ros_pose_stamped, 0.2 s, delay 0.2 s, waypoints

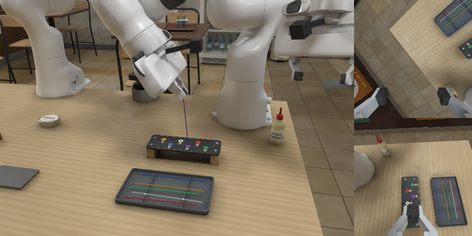R 330 267 173, -8 61 -79, 99 12 0, 0. L 338 549 245, 36 0 -93, -47 -87 -18, 80. Camera 973 519 431, -84 -34 -42, -38 93 -1
right_pose: {position: {x: 0.3301, y: 0.2675, z: 0.1726}, orientation: {x: -0.626, y: -0.709, z: -0.216, w: 0.244}}
right_gripper: {position: 0.0000}
left_pose: {position: {x: 0.3377, y: 0.5486, z: 0.2452}, orientation: {x: -0.950, y: 0.254, z: -0.175, w: 0.046}}
left_gripper: {position: 0.0800}

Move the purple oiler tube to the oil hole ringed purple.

right_pose: {position: {x: 0.3264, y: 0.2767, z: 0.1526}, orientation: {x: -0.626, y: -0.709, z: -0.219, w: 0.240}}
left_pose: {position: {x: 0.3377, y: 0.5487, z: 0.2452}, orientation: {x: -0.950, y: 0.254, z: -0.176, w: 0.046}}
